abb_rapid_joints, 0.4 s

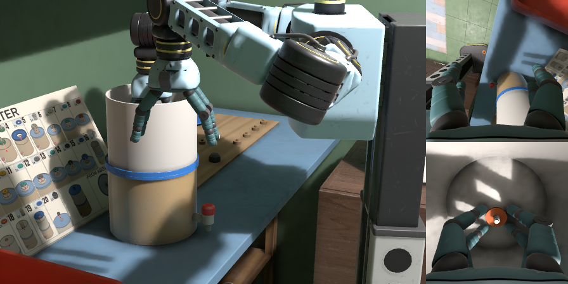R joints 98 11 -92 93 -82 90 68, 411 39 216, 0 -1 -100, -97 -26 0, 32, tips 19 -24 131, 19 24 131, -19 24 131, -19 -24 131. L joints 137 81 -113 132 -69 102 49, 330 285 296, 0 0 -100, 100 -5 0, 112, tips 18 66 131, 19 -66 131, -19 -66 131, -19 66 131. Torso joints 771. Base. Camera 182 1366 640, 7 -95 -31, -100 -8 1
T_ROB_R: MoveAbsJ [98.0,10.6,-91.5,93.4,-82.4,89.8,67.5], vmax, fine, tool0;
T_ROB_R: g_MoveTo 31.8;
T_ROB_R: Set_thumb [18.8,-24.1,131.0];
T_ROB_R: Set_index [18.6,23.9,130.9];
T_ROB_R: Set_middle [-18.6,24.3,130.8];
T_ROB_R: Set_ring [-18.6,-24.2,130.6];
T_ROB_L: MoveAbsJ [137.1,80.5,-113.2,132.3,-68.5,102.1,49.5], vmax, fine, tool0;
T_ROB_L: g_MoveTo 111.7;
T_ROB_L: Set_thumb [18.3,65.9,130.7];
T_ROB_L: Set_index [18.6,-66.2,131.0];
T_ROB_L: Set_middle [-18.6,-66.2,131.1];
T_ROB_L: Set_ring [-18.6,65.9,131.2];
Set_torso [770.9];
Set_base [0.0,0.0,0.0];

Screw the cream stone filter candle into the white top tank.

T_ROB_R: MoveAbsJ [104.1,10.2,-85.4,90.0,-76.1,97.0,64.9], vmax, fine, tool0;
T_ROB_R: g_MoveTo 44.2;
T_ROB_R: Set_thumb [18.8,-32.0,131.0];
T_ROB_R: Set_index [18.6,32.4,130.9];
T_ROB_R: Set_middle [-18.6,32.4,130.8];
T_ROB_R: Set_ring [-18.6,-32.2,130.6];
T_ROB_L: Set_index [18.6,-66.6,131.1];
T_ROB_L: Set_middle [-18.6,-65.9,131.2];
T_ROB_L: Set_ring [-18.6,66.2,131.5];
Set_base [0.1,0.0,0.0];
